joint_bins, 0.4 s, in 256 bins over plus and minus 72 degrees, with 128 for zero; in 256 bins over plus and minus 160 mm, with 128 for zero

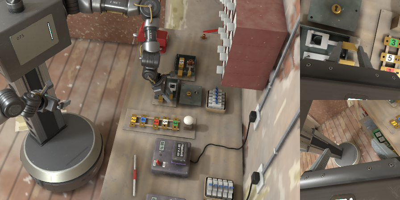R joints 75 45 -61 131 -65 26 -101, 354 -97 283, -30 69 -66, 94 32 -10, 110. L joints 90 39 -123 94 -57 -32 -2, 600 390 49, 41 28 -87, 55 -84 -1, 41. Torso joints 784. Base. Camera 1265 -528 1431, -41 47 -78, 74 67 1

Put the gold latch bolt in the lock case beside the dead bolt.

128 128 128 128 128 128 128 255 125 127 128 126 131 127 126 73 128 128 128 128
